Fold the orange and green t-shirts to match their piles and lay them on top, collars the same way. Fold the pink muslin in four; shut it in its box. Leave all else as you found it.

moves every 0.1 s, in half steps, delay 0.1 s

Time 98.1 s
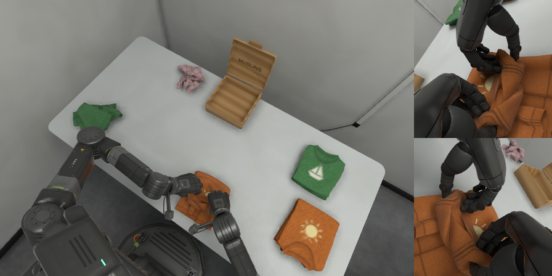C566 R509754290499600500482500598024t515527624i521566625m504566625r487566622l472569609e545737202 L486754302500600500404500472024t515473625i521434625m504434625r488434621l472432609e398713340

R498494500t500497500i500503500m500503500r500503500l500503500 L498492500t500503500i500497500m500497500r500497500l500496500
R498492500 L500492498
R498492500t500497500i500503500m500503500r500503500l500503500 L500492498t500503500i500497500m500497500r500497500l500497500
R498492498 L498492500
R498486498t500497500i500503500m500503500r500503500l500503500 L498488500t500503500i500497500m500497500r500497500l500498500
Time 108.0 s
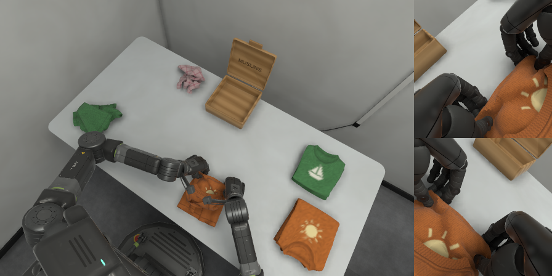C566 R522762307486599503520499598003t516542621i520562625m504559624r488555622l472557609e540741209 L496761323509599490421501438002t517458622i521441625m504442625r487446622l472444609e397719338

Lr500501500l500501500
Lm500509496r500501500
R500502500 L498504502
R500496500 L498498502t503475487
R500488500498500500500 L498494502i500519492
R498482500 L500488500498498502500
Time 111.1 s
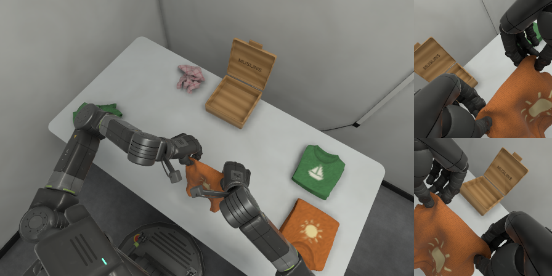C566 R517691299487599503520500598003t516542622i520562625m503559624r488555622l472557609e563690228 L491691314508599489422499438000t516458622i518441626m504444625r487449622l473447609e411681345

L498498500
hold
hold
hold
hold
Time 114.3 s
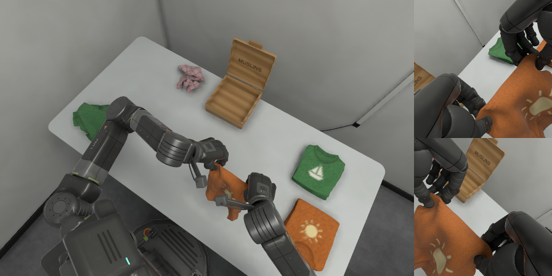C566 R539691287487599505539500592003t516542622i520562625m503559624r488555622l472557609e572690206 L517691307506599487411499454000t516458622i518441626m504444625r487449622l473447609e450682353

B527488426
R498498498 B526488428
Li502520492 B525489431
B522490440
Rt504523489 Lm501508497 B519492448
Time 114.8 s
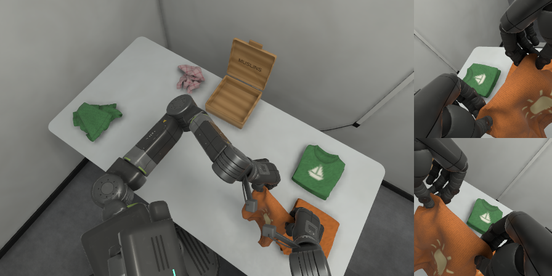C566 R566691263489599508562500579003t515542622i520562625m503559624r488555622l472557609e576690176 L551691288502599486402499479000t517457622i520441626m504444625r487449622l473447609e497681351

Ri500482494m501492497 B515494460
Rl501499500 B510496472
Ri500481493 Lt501474487r500501500l500501500 B505498487
Rt505524488m501491497r500499500
Rl500499500
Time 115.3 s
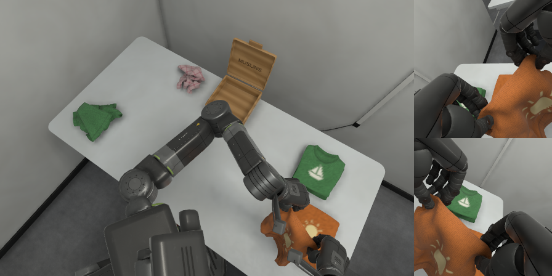C566 R575691251490599510570500571003t514542622i520561625m504559625r488554622l473556609e576690167 L563691278500599486400499491000t519457623i521441626m504445625r487449622l472447609e512681347

Ri500481493 Lm500508496
hold
hold
Rt504525488m500491496l500499500
Rr500499500
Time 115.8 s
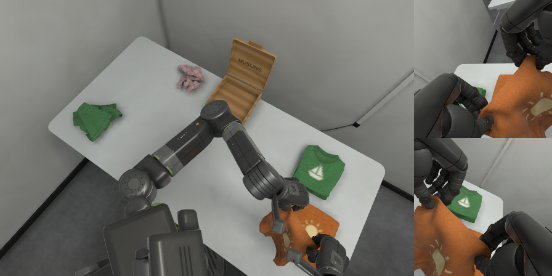C566 R575691251490599509570500571003t515542622i521561626m504559625r488554622l473556609e576690167 L562691278501599486400499490000t519457623i521441626m503445625r487449622l472448609e512681347

Ri499481493
Rt504526487m501490496
Ri499480492
hold
hold
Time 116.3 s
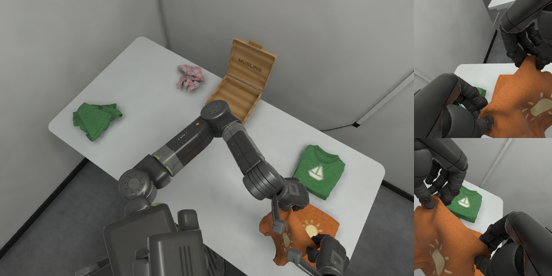C566 R575691251490599509570500571003t515542622i522560626m504559625r488553622l472555609e576690167 L562691278501599486400499490000t519457623i521441626m503445625r487449622l472448609e512681347

Rt504526487
hold
Rl500499500
R507500487500492500500 L500500482500492500500e511484488
R525502463500478500500 L506502446500478500500e531452464
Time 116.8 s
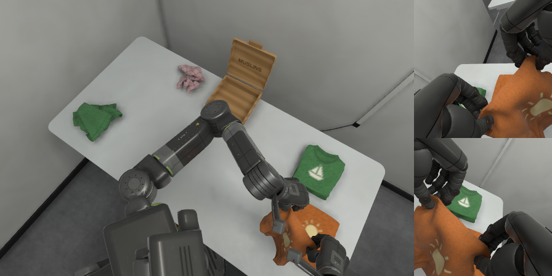C566 R575691251490599509570500572003t515542622i522560626m504559625r488553622l472554609e575690166 L562691278501599486401499490000t519457623i521441626m503445625r487449622l472448609e513680347

R538504443500466500500 L510502418500468498500e544426440
R542504434502462500500 L511502408500462498500e546416424
R541504436502462500500 L510504410500462500500i498521492e543416411
R541504438500464500500 L510504412500462500500e536420406
R542506440500462500500r500499500 L509504414500462500500t501474487e530424394
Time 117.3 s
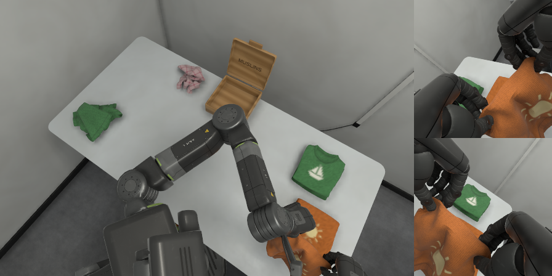C566 R585693236487599507545500589002t516542622i522560626m504558625r488553622l472554609e569695151 L565693257505599487408499461000t517457623i518441626m503445625r487449622l472448609e524660326

R542504440500462500500 L509502414500462498500e520426388
R536514461500470500500 L512514439500470498500t503473487r500501500e508442412
R526526496498486498500 L514526485t503473486l500501500e495464466
R517540524 L515540524e495496511
R516542537 L518542539i504522491m501508496e498514526
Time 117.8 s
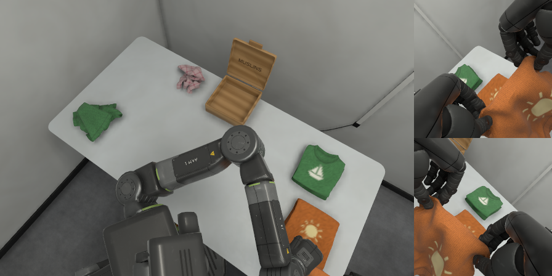C566 R595698226486599503523500597002t517542622i522560626m504558625r488552622l472554609e567697150 L569698243508599489420501440000t516457623i516441626m503445625r487450622l472448609e525648311

R517542533 L517542533
R518544529500500500500 L516544528
R520538531 L518538529t500473486
R520540537 L520540537i491518492m501507497r500501500
R523540544 L525540545e500540535
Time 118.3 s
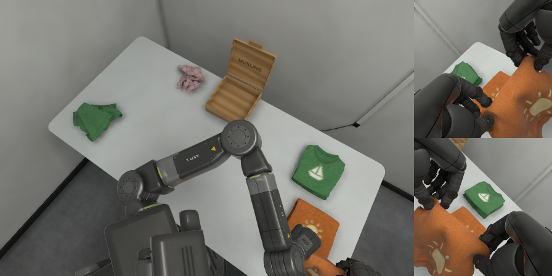C566 R600710235486599503523500597002t517542622i522560626m504558625r488552622l472554609e569703155 L575709252508599489420500441000t520457623i529444626m503447624r487450622l472449609e526655318

R525538545 L527540545i492519492
R525540545 L525540545i497522491
R525540543 L525538543
R525538543 L525538543
R525538543 L525538543
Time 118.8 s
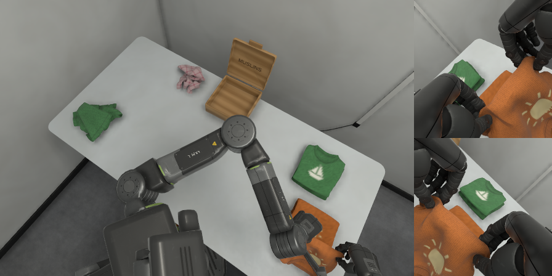C566 R607721246486599503523501597002t517542622i522560626m504558625r488552622l472554609e571707165 L582720263508599489420500441000t517455623i516440627m503447624r487451622l472449609e525664326

R523536542 L523538542
R522534538498500500500 L522534540498500502500
R521530535496500499500 L520532537497500503500
R519530535494500499500 L520530537497498503500e494518515
R520530537496500501500 L521530535497498503500e495516513
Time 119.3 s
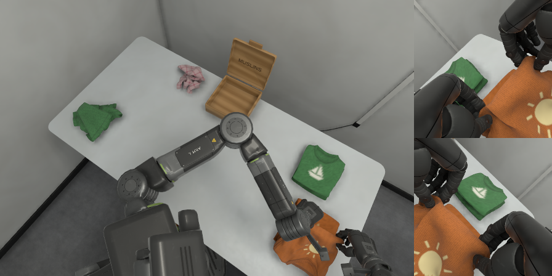C566 R614730256486599501523502597002t517542622i522560626m504558625r488552622l472554609e573709176 L589730273506599488420498441000t517455623i516440627m503447624r487451622l472449609e523670331

R520530537496500501500 L523530536497500503500e495518513
R520530537496500499500 L521532535497500503500
R521530535496500499500 L521532535497500503500
R519530535494500501500 L521530535495500503500
R517526533492500500500 L519528533495500505500
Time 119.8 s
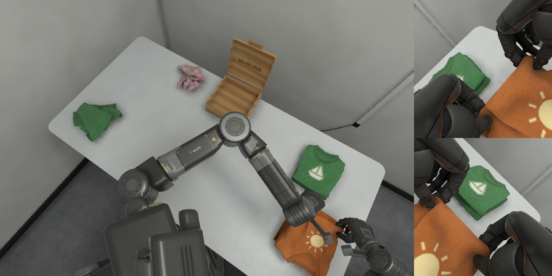C566 R620739266484599497523507597002t517542623i522560626m504558625r488552622l472554609e574708189 L595739282503599485420493441000t517455623i516440627m503447624r487451622l472449609e522675334

R516524530492500500500 L516526530495500505500
R516526528491500502500 L516526528494500507500
R518524529491500502500 L516524528494500507500
R518526531490500500500 L518526529494500507500
R511520523492500498500 L513520524497500505500
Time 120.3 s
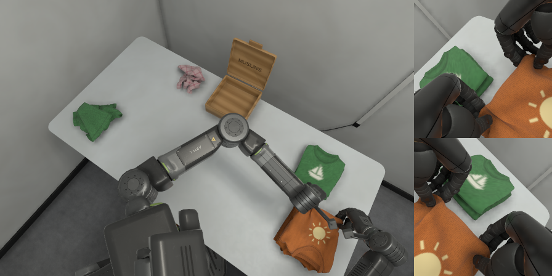C566 R625747273482598489523515596002t517542623i522560626m504558625r488552622l472554609e574703204 L600747290496598480420485441000t517456623i516440627m504447624r487451622l472449609e522681335

R503508513496500499500
hold
hold
hold
hold
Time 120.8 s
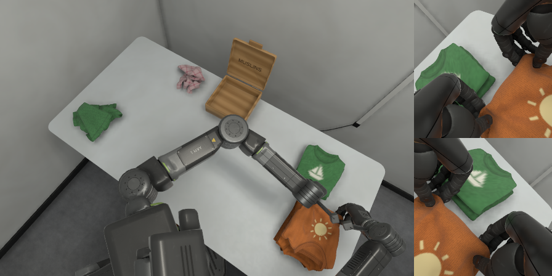C566 R626749276483598486523517596002t517542623i522560626m504557625r488552622l472554609e574702208 L601749292495598479421483441000t517455623i516440627m503447624r487451622l472449609e522682335

Rt502525488i498481493r500501500l500501500 Lt502476488i503522492m501506497r500499500
Rt501514494i498488496m500496498r500505500l500505500 Lt500488494i503514495m501500499r500494500l499495500
Rt499497500i499498498m500503499r500507500l500507500 Lt499505500i504503498m500493500r500490500l499491500
Rt499489501i500503499m500506500r500507499l499510500 Lt498514502i504496499m500490501r500486501l500488500
Rt499489501m500506500r500508500l500507500 Lt497515502i503496499m500490501r500490500l500492500
Rt499490502i500503500l500505500 Lt497513502i502495499m500494501l501494500
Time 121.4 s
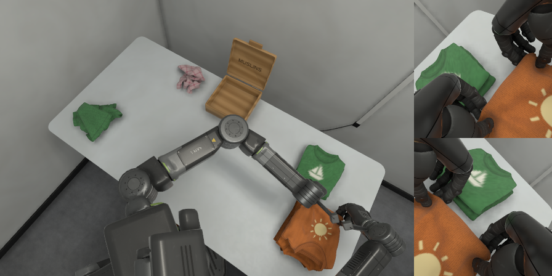C566 R627749276483598486523517596015t516533624i521562625m504562625r488560621l472564609e574702208 L601749292495598479421483441013t516466624i521438625m504438625r487438622l472437609e522682335

Rt499496501 L498498500t499505500i501498499m500498500
Rt500500501 Lt499500500i500499500
Rt500500499i500501500m500501500r500502500l500502500 Lt501500500i499499501m500499500r500498500l500497500
R497496497t500500499 L498496500
R497494497t500498499i500503500m500503500r500503500l500504500 L498494500t500502500i500498500m500497500r500497500l500496500
R496494499t500498500i500502500 L498492500t500502500l500498500
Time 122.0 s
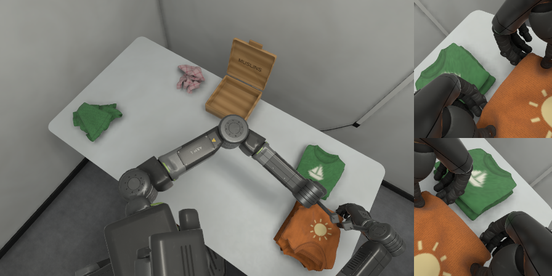C566 R626749275483598486523517596022t515529624i521565625m504565625r488565622l472568609e574702207 L601749292495598479421483441022t515472624i521435626m504435625r487434622l472432609e522682335

R498492502t500497500i500503500m500503500r500503500l500503500 Lt500503500i500497500m500497500r500497500l500497500
R498492500 L498494500
R498492500t500497500i500503500m500503500r500503500l500503500 L498492502t500503500i500497500m500497500r500497500l500497500
R496492499 L498490500e500492498
R496486499t500497500i500502500m500503500r500503500l500503500 L498488500t500503500i500497500m500497500r500497500l500497500e500490498
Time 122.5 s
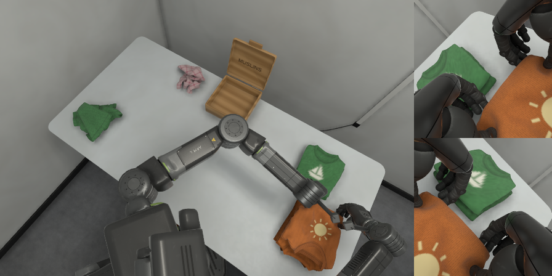C566 R626747276483598486523517596029t515525624i521569625m504569625r488569622l472572609e574702207 L601747292495598479421483441030t515475624i521431625m504430625r487430622l472428609e522681335

R495478497 L498478500e500488498
R495470495t500497500i500502500m500502500r500502500l500502500 L498470502t500503500i500498500m500498500r500498500l500498500
R493466494 L498466500
R493466494t500497500i500503500m500502500r500502500l501502500 L498468500t500502500i500498500m500498500r500498500l500498500
R493466494i500502500 L498466500
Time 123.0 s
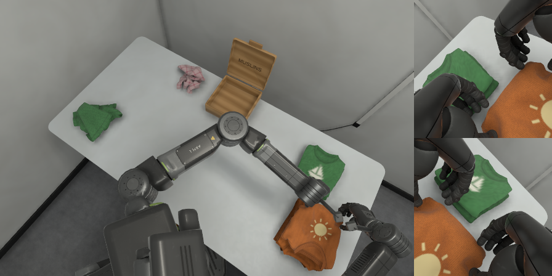C566 R626741275483598486523517596036t515522624i521572625m504572625r488572622l472575609e575700205 L601741292495598479421483441036t515478624i521428625m504428625r487428622l472426609e521677336

R495466493i500502500m500502500r500503500l500502500 L498466502t500502500i500497500m500498500r500497500l500498500
R495466495r500502500 L498466500i500498500l500498500
R489464487500504498500t501498501i500502500m500502500r500502500l500502500 L487466503500504500500t500502500i500498500m500498500l500498500
R475458468503512495500 L464460512503512497500
R463456448504520493500t500498500i500502500m500502500r500502500l500502500e507520405 L441454524507520495500t500502500i500499500m500498500r500499500l500498500e458466550
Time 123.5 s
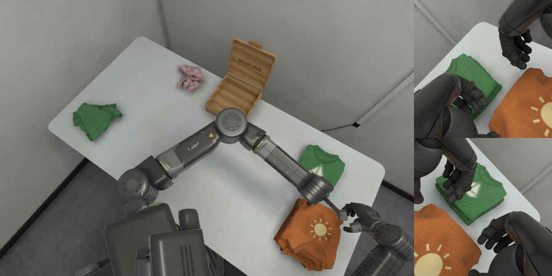C566 R624732271484598488527516595041t515519624i521575625m504575625r488575622l473577609e576700198 L599732293495598480419484444041t515481624i521425625m504425625r487425622l472423609e519673339

R456452441504524493500t500499500r500501500 L433450526509524496500i500499500
R456452443504524493500t500498500i500501500r500502500l500502500 L433452526509524496500t500502500i500498500r500498500l500498500
R458454443504524491500i500501500m500501500r500501500 L432454528509524496500m500499500
R459456446504522491500t500498500i500502500m500502500r500502500l500502500 L435454526509524496500t501502500i500498500m500498500r500498500
R459454446504522493500i500501500r500501500 L435454526507526495500l500499500
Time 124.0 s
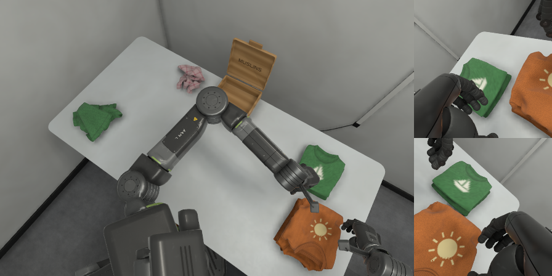C566 R613720256491599495547509588045t515517624i521577625m504577625r488577622l472580609e575702174 L582720300496599489408492462045t515483624i521423625m504423625r487423622l472421609e504665353

R460452444504524493500t500498500i500502500r500502500 L433452526507526495500t500502500r500498500l500498500
R460452444504524493500t500499500i500501500m500501500r500501500l500501500 L432452528509524496500i500499500e432476538
R460454444504522493500t500498500i500502500m500501500r500502500l500502500 L433454526509524496500t500502500i500498500m500499500r500498500
R460454444504522493500t500499500m500501500r500501500 L435454524509524496500
R466460453502520492500l500501500 L444462522507520497500
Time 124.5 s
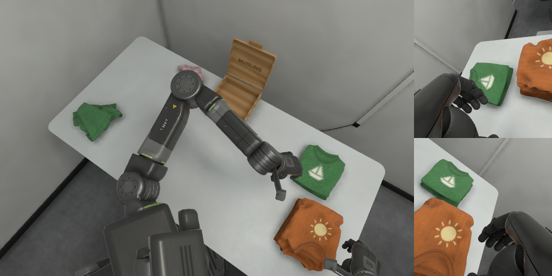C566 R603708242498600500565501576049t515515624i521579625m504579625r487580622l472582609e571700158 L565708307500600498401499483049t515485624i521421625m504421625r487420622l472419609e486660363

R479476475 L466476513504512499500
hold
hold
R500500500500500500500
hold
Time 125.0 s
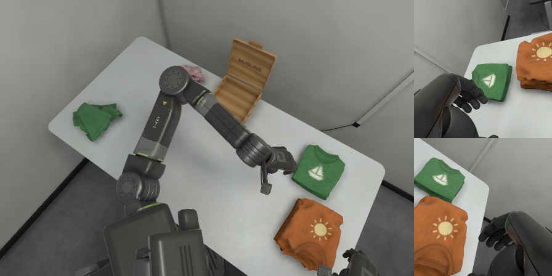C566 R601706239500600500569500573050t515514624i521579625m504579625r487580622l472582609e570699156 L561706309500600500401500488050t515485624i521421625m504421625r487420622l472419609e481660365

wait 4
L498498500
hold
hold
B499501502
B497506509
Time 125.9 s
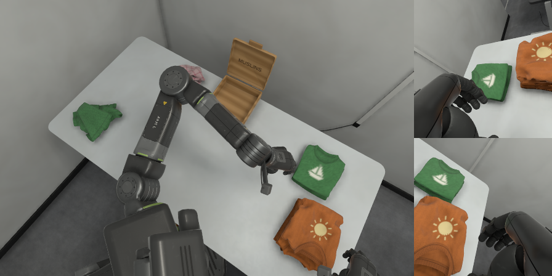C566 R601706239500600500569500573050t515514624i521579625m504579625r487580622l472582609e570699156 L560706309500600500401500488050t515485624i521421625m504421625r487420622l472419609e481660365

B493513519
B489521531
B485528542
B481535552
B478540560
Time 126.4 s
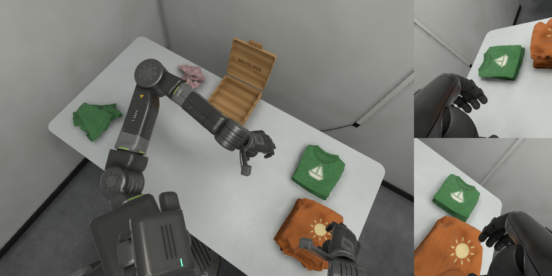C566 R587706265500600500559500581050t515514624i521579625m504579625r487580622l472582609e568699179 L538706330500600500403500475050t515485624i521421625m504421625r487420622l472419609e452660375

B475543566
B472547572
B471549576
B471550577
B470550577
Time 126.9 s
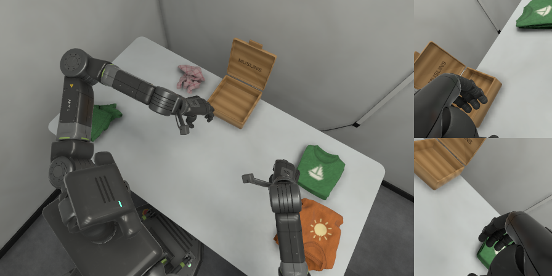C566 R549706314500600500535500594050t515514624i521579625m504579625r487580622l472582609e554699226 L484705363500600500413500450050t515485624i521421625m504421625r487420622l472419609e390660382

B471549575
B473546571
B476543566
B479538558
B482533550
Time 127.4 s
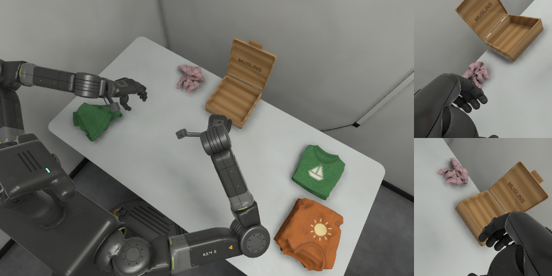C566 R501706349500600500509500600050t515514624i521579625m504579625r487580622l472582609e529699265 L426705380501600500429500429050t515485624i521421625m504421625r487420622l472419609e330660374

B485526540
B489519529
B493512518
B498505507
hold
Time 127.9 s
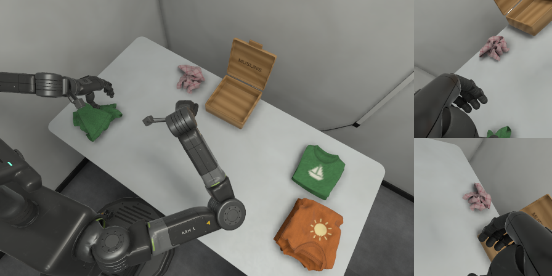C566 R482705358500600500499500600050t515514624i521579625m504579625r487580622l472582609e518699277 L404705381501600500437500423050t515485624i521421625m504421625r487420622l472419609e309660367

hold
hold
hold
hold
hold
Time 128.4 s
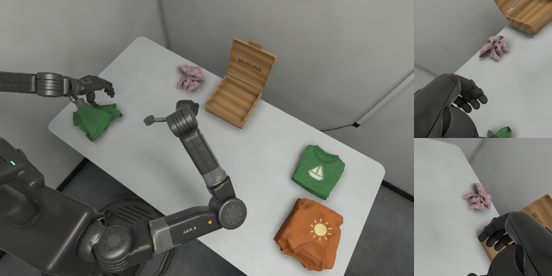C566 R482706358500600500499500600050t515514624i521579625m504579625r487580622l472582609e518699278 L404705382500600500436500423050t515485624i521421625m504421625r487420622l472419609e309660367

hold
R463510518t500502500i500499500r500499500l500499500 L468514507500486500500t500499500i500501500m500501500r500501500
R424520536i500498500m500498500r500498500l500498500 L433528515500472500500t500498500i500502500m500502500r500502500l500501500
R403524546t500505500m500499500 L415536520500466500500t500495500
R403524546t500502500i500498500m500498500r500498500 L415536520500466500500t500498500i500502500m500502500r500502500
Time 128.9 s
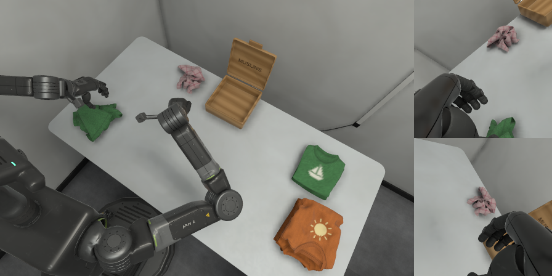C566 R470709365500600500499500600046t515516624i521578625m504578625r487578622l472580609e513701288 L394710385500600500449500414046t515484624i521422625m504423625r487422622l472419609e301664364

R408526545500502500500t500503500i500498500l500498500 L418536518500466500500t500497500i500502500l500502500
R410526545t501507499i500496500m500498500r500498500l500498500 L420536519500466500500t500493499i500505499m500503499r500502500l500503500e449520470
R410526545t500501500i500499500m501500500 L420536519502466502500t500499500i500501500m500501500
R408526545t500504500i500497500m500498500r500498500l500498500 L420536519502466502500t500495500i500503500m500502500r500502500
R408526545t499497500i500499500m500498500 L420536519500464500500t500502500i500500501
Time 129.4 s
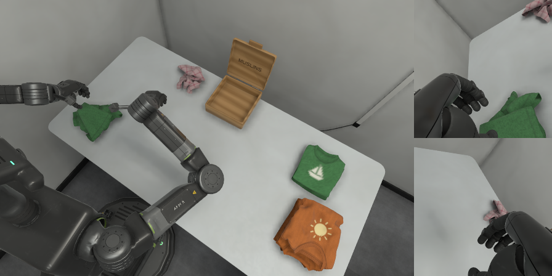C566 R446717377500600500500500600040t515521624i521575625m504576625r488576622l472578609e498704306 L372721390500600500478500402039t515479624i521425625m504425625r487424622l472422609e288670356

R410526543t500499500 L424534518500466500500t500501500m501500500r500502500l501501500
R420530537t500498500r500499500e441504544 L440530511500472502500m500501500
R429534531r500499500l500499500e447506535 L458528505500478502500i500501499l500501500
R432536530m500499500e446510531 L469526501502480502500m500501500
R430536529m500501500r500499500e442512530 L469526501502480500500i500501500l500501500
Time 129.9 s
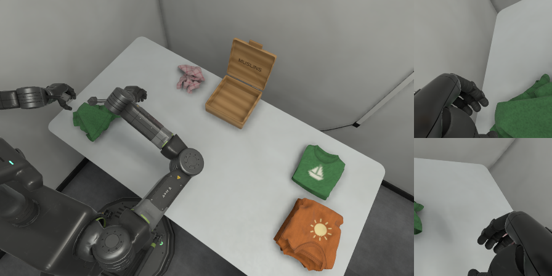C566 R425726388500600500500500600039t515520624i521574625m504574625r488574622l472576609e483706317 L358729393500600500503500400038t515480624i521427625m504426625r487426622l472423609e281675351

R430534529t500504500i500498500m500499500e440510527 L467526501500480500500
R430536529t500501500i500499500m500499500r500499500l500499500e437510525 L467526501500480500500i500499500r500501500l500501500
R432536530t500504500i500498500e435508522 L467526501500480500500t500499500i500501500m500501500
R432536530t500499500i500499500m500499500r500499500e441494524 L467526501500480500500t500501500m500499500l500501500
R432536530m500499500e447476527 L469526501500480500500t500496500i500503500m500501500
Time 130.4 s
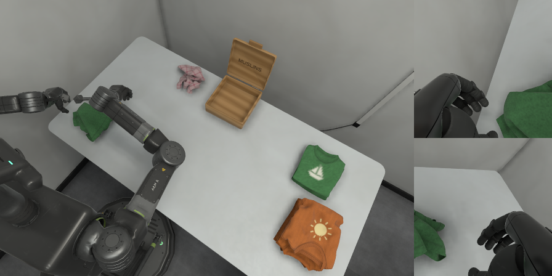C566 R406736396500600499500501600035t515523624i521572625m504573625r488573622l472575609e467707324 L349737394500600500521500402037t515479624i521427625m504427625r487427622l472425609e278678348

R437534527e449466525 L471526502500480500500t500499500i500501500
R460534515i500501500e470474516 L482530500t500496500i500502500
R487536505e492484506 L495536497500496502500t500501500i500499500
R500540498e503492503 L503538497
R505536497e504492501 L502536498502500500500
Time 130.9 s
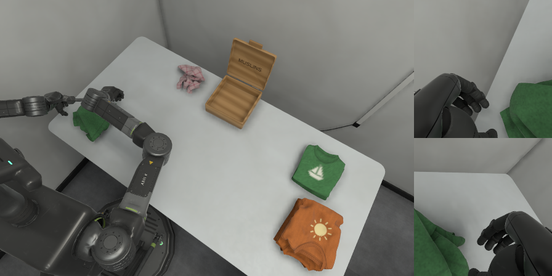C566 R397746400500600500500500600036t515521624i521573625m504572625r488573622l472575609e461702328 L345746395500600499530499405035t515478624i521428625m504428625r487427622l472425609e278680348

R503522497e502494500 L500522498
R500504498
hold
hold
hold
hold
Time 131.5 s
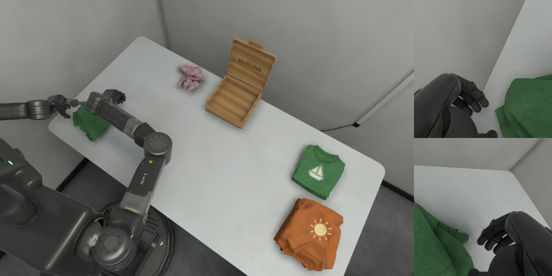C566 R397749400500600500500500600036t515521624i521573625m504572625r488573622l472575609e462701328 L345749395500600500530500405036t515479624i521428625m504428625r487427622l472425609e278681348

hold
hold
R503498497 L502496498
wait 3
R500508498 L501510496
R500518498 L499520496
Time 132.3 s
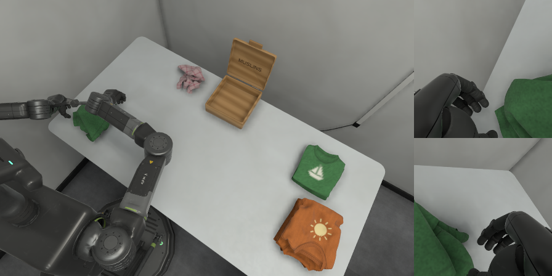C566 R398750400500600500500500600036t515521624i521573625m504572625r488573622l472575609e462701327 L345750395500600500530500405036t515479624i521428625m504428625r487427622l472425609e279681348

R501526496 L499526496
R501524496500502500500 L501524496
R501526496 L501526496
R499524496 L499524496
R501524496 L498524498
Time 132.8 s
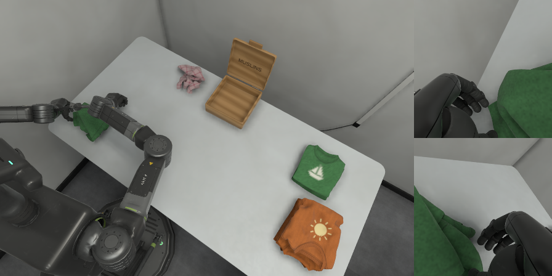C566 R398757400500600500501500600036t515521624i521573625m504572625r488573622l472575609e461705327 L344757394500600500530500405036t515479624i521428625m504428625r487427622l472425609e280683349

R501522496 L501522496
R500514498 L501514496
hold
hold
L500496498
hold
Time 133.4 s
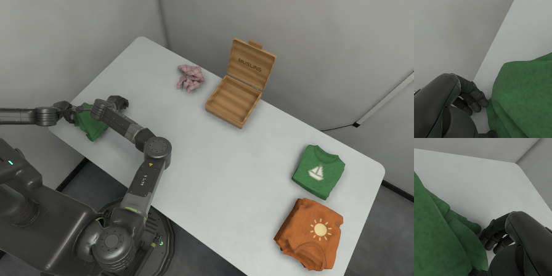C566 R397761400500600500501500600036t515521624i521573625m504572625r488573622l472575609e460707326 L344761394500600500530500405036t515479624i521428625m504428625r487427622l472425609e280684350

L500498498
R502502498 L500500498
R501504496 L500504498
R501506496 L500504498
R500504498 L500504498
R500504498 L500504498
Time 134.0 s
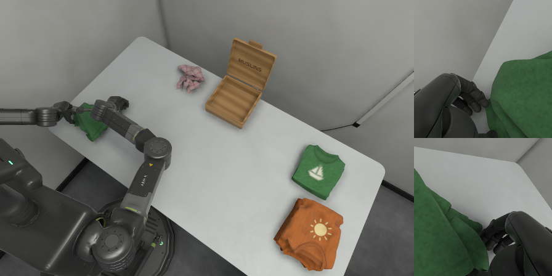C566 R398762400500600500501500600036t515521624i521573625m504572625r488573622l472575609e460708326 L344762394500600500530500405036t515479624i521428625m504428625r487427622l472425609e280685350

R500504498 L502504498
R502506498
R502506498 L500504498
hold
Rt500501500
hold
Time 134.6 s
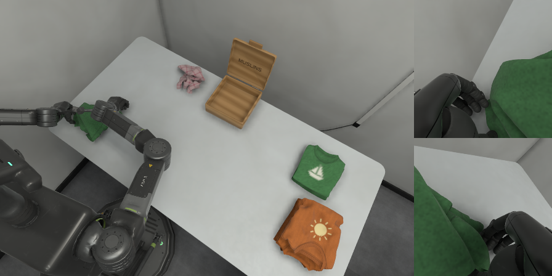C566 R397762400500600500501500600037t515521624i521572625m504572625r488573622l472575609e460709326 L344762394500600501530501405036t515479624i521428625m504428625r487427622l472425609e281685350

Li500499500
L501504496
hold
Rt500503500i500498500m500498500r500498500l501498500 Lt500497500i500501500m500502500r500503500l500502500
Rt500505500m500499500r500495500l501494500 Lt501494499i500502500m500501500r500506500l500506500
Rt501513498i500494499m500497499 L500504498t501487497i500506499m500503499
Rt502521495i500490498m500496499r500496500 Lt502482496i500509499m500504499r500504500
R502504498t502523494i500489498m500494499r500497500l500497500 L500504498498500502500t501483496i500510498m500505499r500502500l500502500
Rt502517495i500491498m500494499r500497500l500497500 Lt501486496i500509498m500505499r500503500l500502500
